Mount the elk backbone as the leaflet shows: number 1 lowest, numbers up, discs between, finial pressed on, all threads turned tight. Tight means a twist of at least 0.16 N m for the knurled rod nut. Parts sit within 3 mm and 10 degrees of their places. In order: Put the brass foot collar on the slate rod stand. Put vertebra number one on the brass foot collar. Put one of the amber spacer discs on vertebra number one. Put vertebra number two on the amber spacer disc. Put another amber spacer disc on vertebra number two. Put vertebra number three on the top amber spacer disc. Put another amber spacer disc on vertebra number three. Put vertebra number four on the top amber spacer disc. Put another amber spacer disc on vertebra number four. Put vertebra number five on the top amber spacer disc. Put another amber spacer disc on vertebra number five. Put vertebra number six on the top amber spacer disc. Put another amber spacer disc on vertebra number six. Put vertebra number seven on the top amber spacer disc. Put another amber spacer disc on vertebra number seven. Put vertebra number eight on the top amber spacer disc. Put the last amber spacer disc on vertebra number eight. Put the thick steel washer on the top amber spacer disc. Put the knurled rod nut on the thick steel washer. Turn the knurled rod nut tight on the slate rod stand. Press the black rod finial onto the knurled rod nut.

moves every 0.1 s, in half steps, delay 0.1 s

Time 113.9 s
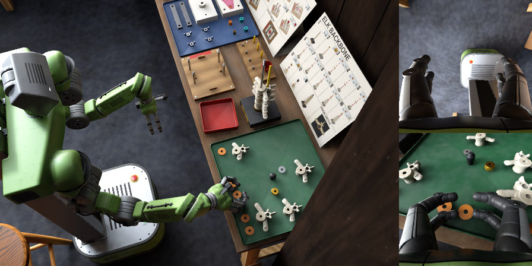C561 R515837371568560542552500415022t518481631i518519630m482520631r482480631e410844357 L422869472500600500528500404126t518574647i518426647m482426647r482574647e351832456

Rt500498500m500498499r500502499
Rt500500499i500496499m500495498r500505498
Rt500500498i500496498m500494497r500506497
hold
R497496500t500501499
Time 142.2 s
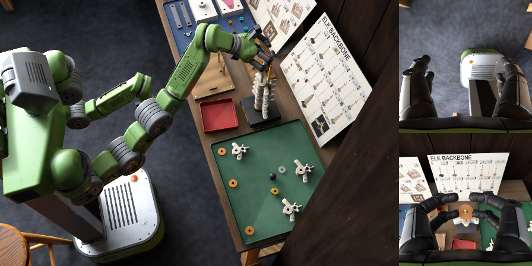C561 R541754459577560522527500404016t518481629i518514628m482520631r482480631e445765409 L422869472500600500528500404126t518574647i518426647m482426647r482574647e351832456

R497506497
hold
R499500499
hold
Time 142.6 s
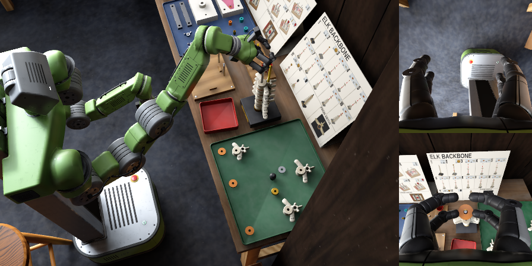C561 R541755459577560522527500404016t518482629i518514628m482520631r482480631e445766409 L422869472500600500528500404126t518574647i518426647m482426647r482574647e351832456

hold
hold
hold
R497520497e507530505
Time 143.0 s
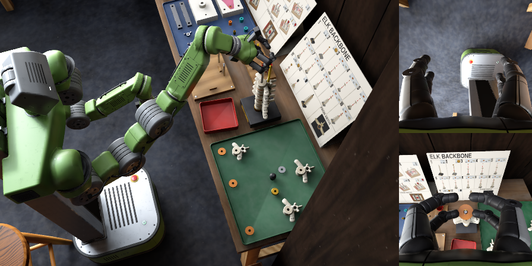C561 R541755459577560522527500404016t518481629i518514628m482520631r482480631e445766409 L422869472500600500528500404126t518574647i518426647m482426647r482574647e351832456

R497546497e505556503
R499574499
R499588499
R499596499
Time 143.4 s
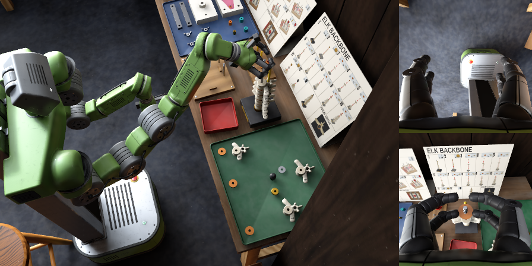C561 R540764459577560522527500404016t518482629i518514628m482520631r482480631e446776409 L422869472500600500528500404126t518574647i518426647m482426647r482574647e351833456

R499586499
R499564499
R499542499
R497522497t500498501i500503501m500498498r500503498
